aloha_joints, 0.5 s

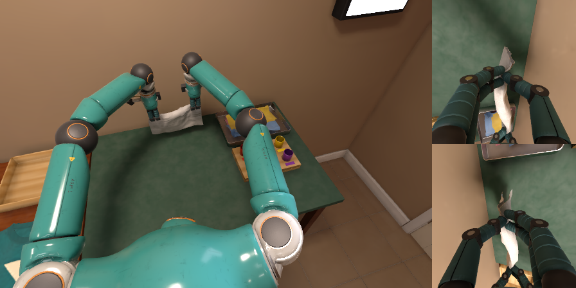R joints 110 35 -61 45 78 -91 -152, 694 -126 1059, 26 2 -96, -96 -7 -27, 0, tips 0 -3 145, 12 8 147, -12 8 146. L joints 126 26 -103 41 -66 78 41, 671 44 1047, 24 2 -97, 97 5 24, 0, tips 0 6 144, 12 -6 146, -12 -6 145. Torso joints 449. Base. Camera -92 -70 1685, 65 -12 -75, -20 -98 -1
[2.192, 0.453, -1.803, 0.718, -1.145, 1.362, 0.724, 0.00, 0.000, 0.006, 0.144, 0.012, -0.006, 0.146, -0.012, -0.006, 0.145, 1.915, 0.604, -1.068, 0.781, 1.360, -1.593, -2.645, 0.00, 0.000, -0.003, 0.145, 0.012, 0.008, 0.147, -0.012, 0.008, 0.146, 0.449, 0.000, 0.000, 0.000]

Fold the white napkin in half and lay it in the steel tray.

[2.191, 0.450, -1.803, 0.712, -1.145, 1.363, 0.722, 0.00, 0.000, 0.000, 0.141, 0.012, -0.001, 0.144, -0.012, -0.002, 0.143, 1.915, 0.603, -1.068, 0.777, 1.360, -1.592, -2.647, 0.00, 0.000, 0.004, 0.140, 0.012, -0.001, 0.143, -0.012, 0.002, 0.143, 0.449, 0.009, -0.069, 0.000]
